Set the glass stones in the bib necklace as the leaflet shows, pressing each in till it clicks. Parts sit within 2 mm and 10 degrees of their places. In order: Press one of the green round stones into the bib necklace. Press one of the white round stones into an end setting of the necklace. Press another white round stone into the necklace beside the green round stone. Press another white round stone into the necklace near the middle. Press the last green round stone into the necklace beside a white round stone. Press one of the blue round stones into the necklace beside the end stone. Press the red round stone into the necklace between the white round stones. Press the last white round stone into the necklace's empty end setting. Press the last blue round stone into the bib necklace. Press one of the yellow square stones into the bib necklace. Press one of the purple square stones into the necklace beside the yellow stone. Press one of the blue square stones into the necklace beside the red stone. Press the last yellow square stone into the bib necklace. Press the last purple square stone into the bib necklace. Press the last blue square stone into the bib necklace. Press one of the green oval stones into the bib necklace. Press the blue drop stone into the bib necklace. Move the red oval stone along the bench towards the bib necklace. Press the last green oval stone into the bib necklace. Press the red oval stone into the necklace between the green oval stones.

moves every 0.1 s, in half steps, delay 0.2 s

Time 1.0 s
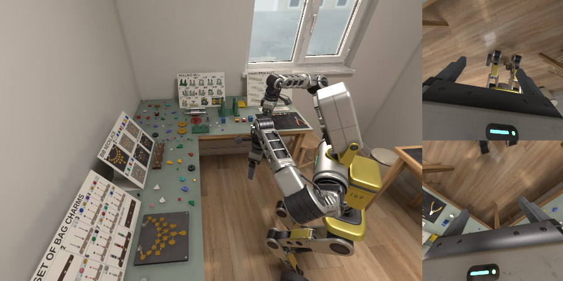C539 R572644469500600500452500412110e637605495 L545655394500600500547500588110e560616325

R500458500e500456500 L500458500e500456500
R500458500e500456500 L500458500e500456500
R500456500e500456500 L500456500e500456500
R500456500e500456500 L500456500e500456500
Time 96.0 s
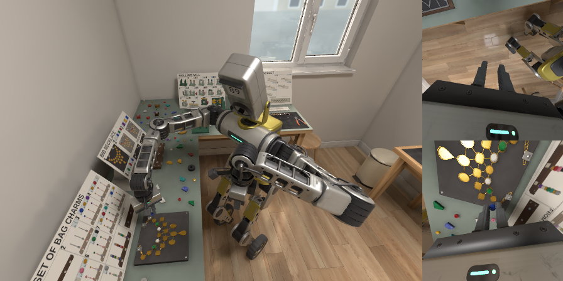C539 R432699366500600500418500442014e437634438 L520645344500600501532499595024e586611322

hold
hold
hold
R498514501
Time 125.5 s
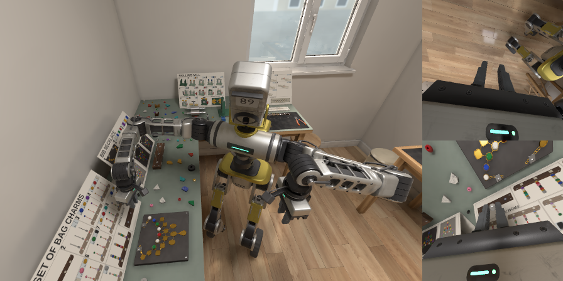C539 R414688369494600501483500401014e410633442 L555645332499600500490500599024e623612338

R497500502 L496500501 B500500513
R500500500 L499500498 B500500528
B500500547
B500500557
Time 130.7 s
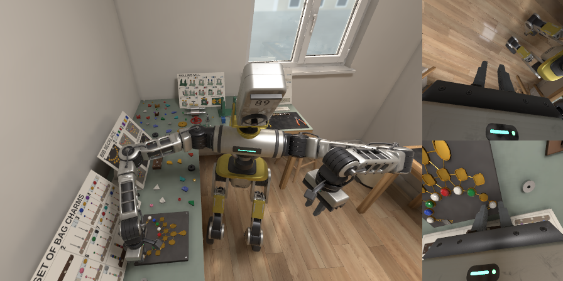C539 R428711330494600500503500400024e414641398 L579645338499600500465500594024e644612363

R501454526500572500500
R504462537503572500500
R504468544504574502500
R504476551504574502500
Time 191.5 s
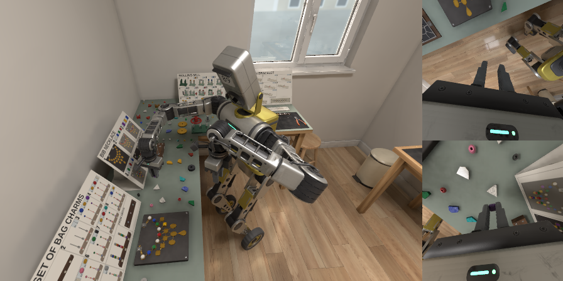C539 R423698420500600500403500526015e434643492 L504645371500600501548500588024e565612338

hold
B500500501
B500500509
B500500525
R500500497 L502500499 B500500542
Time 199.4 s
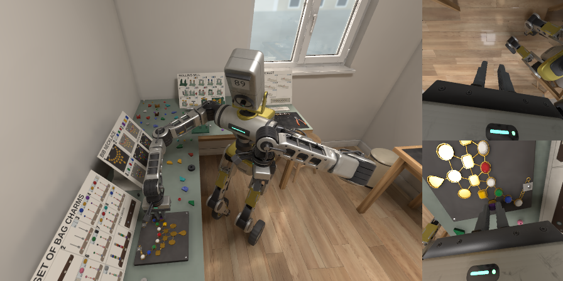C539 R439712370500600500400500492015e437649442 L538645362499600500514500599024e606612352

hold
R498508501
R501512502498498501500
R501514502
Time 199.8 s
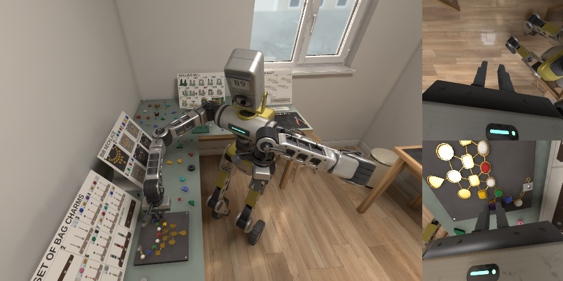C539 R439712370500600500400500492015e437649442 L538645362500600500514500599024e606612352

R500512500
R500514500
R501518502
R501528502
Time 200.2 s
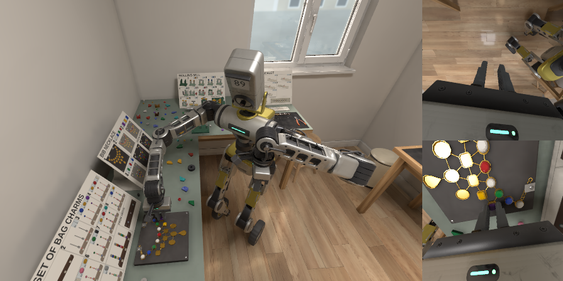C539 R439714370500600499400500491015e437650442 L538645362500600500514500599024e606612352

R501538502
R500538503
R500532503
R500520503
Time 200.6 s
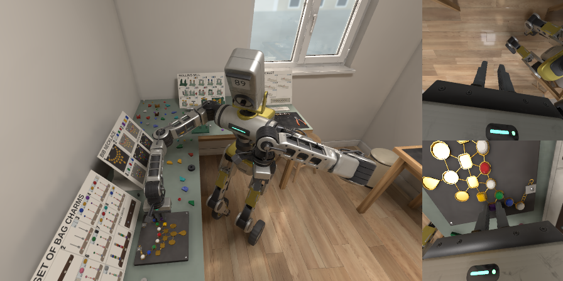C539 R439716370499600499400499491015e437651442 L538644362499600500514500599024e606612352

R500506503
R500504503
hold
hold
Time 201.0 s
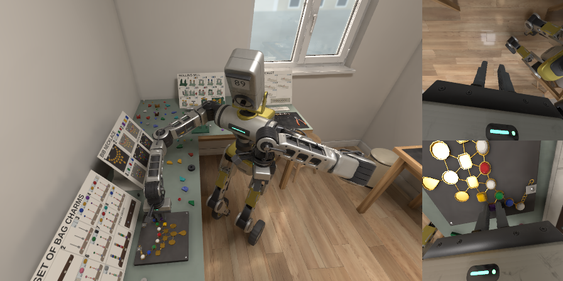C539 R439716370500600499400500491015e437651442 L538645362499600501514500599024e606612352

hold
R500504503502500499510
hold
R501498502
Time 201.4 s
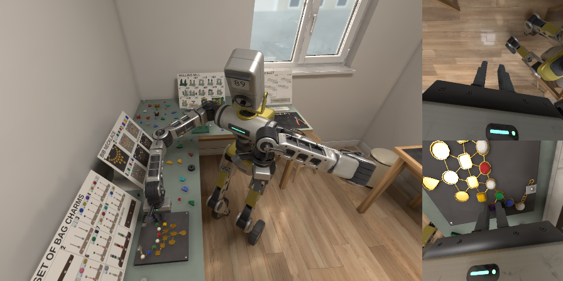C539 R439716370500600499400500491015e437651442 L538645362499600500514500599024e606612352

R502472499
R499444498
R498410501
R503390510500502500500
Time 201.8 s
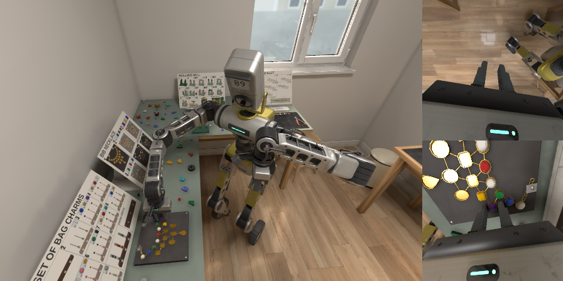C539 R439714370500600500400500491025e437650442 L538645362500600500514500599024e606612352

R503396542501510502500
R505422580503524500500
R507456610506542498500
R511482625509556499500
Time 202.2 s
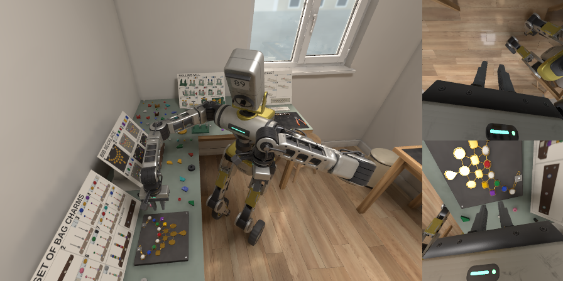C539 R440694374499600500400499494025e433641446 L538645362499600501514500599024e606612352

R513496628510564497500
R511500630509566496500
R513502631509566496500
R508502632509566496500
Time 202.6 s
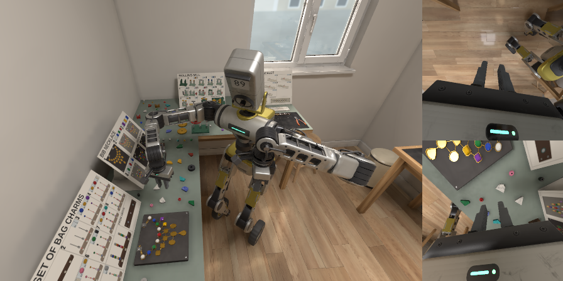C539 R442687398501600504405499530025e424639466 L538645362499600501514499599024e606612352

R499502629508566494500
R483502625507566493500
R462502618505566494500
R445500613505566494500
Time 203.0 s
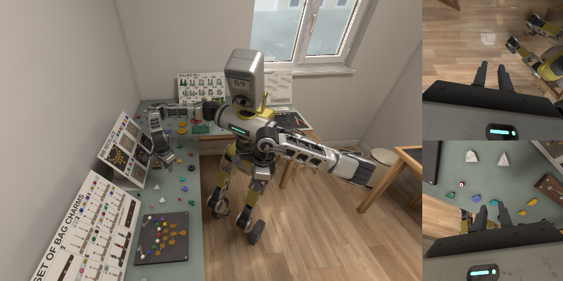C539 R443687425506600507429499571025e421639491 L538645362499600501514499599024e606612352

R440500612504566492500
R443500612504566492500
R452500615503566493500
R463500617501564492500e576488600
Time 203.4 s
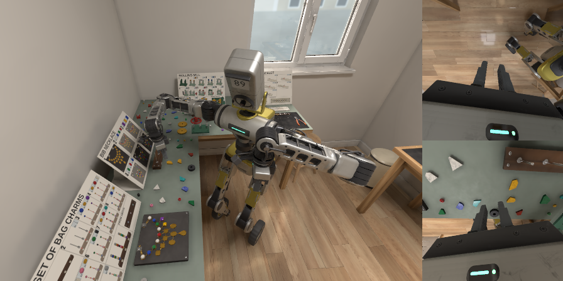C539 R433687450514599505470500595025e429638519 L538645362499600501514499599024e606612352

R473498620500564493500e586494593
R478498621500564493500e594494583
R470500617498564494500e586494566
R454500611498564494500e570494546
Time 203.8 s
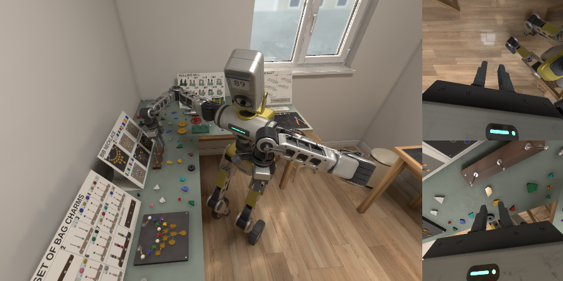C539 R424687474521598497518499598025e445636540 L538645362500600501514499599024e606612352

R436500603498564494500e543498526
R423500595497564495500e521504512
R414498589497564495500
R410500587495564496500
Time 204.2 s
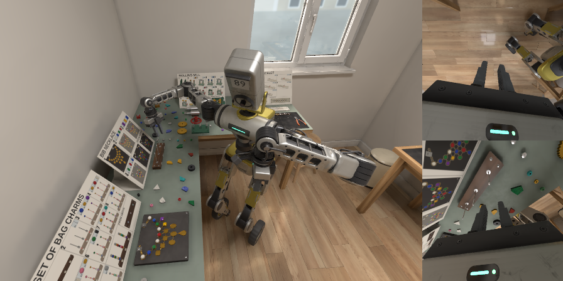C539 R415687498521597485561499579025e460635551 L538645362499600500514500599024e606612352

R406502585495564496500
R406506585494562499500e467508482
R413528577496548501500
R426554565498532501500
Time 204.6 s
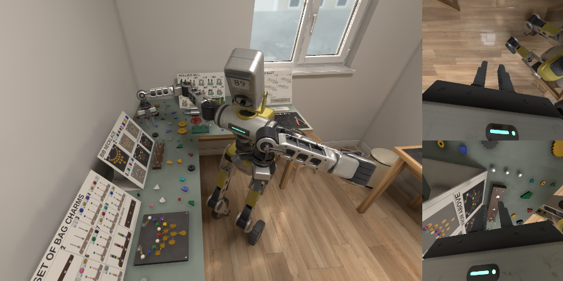C539 R396687517514595472591499542025e458635550 L538645362499600500514500599024e607612352

R451578535500516500500
R475588506
R483570487
R484542482
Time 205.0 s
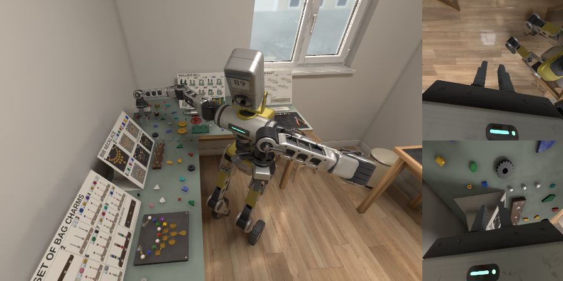C539 R382697531507594466599499517025e449637544 L538645362499600501514500599024e607612352

R486522480
R490512485
R494506492
hold
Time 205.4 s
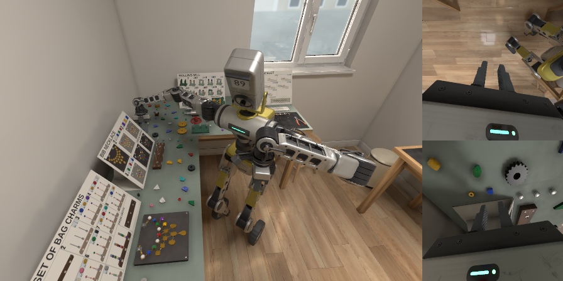C539 R378707528507594467599499517025e445638540 L538645362499600501514500599024e606612352

hold
hold
R501512502501502502500
R502524503
R503540505498504501500
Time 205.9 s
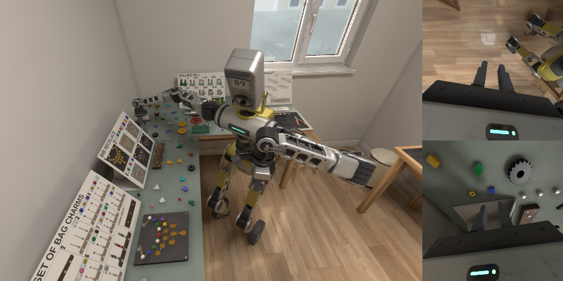C539 R378708527507594467598499517025e444639539 L538645362500600500514500599024e606612352

R502548503
R502542503e493512490
R500528500500502500500
hold
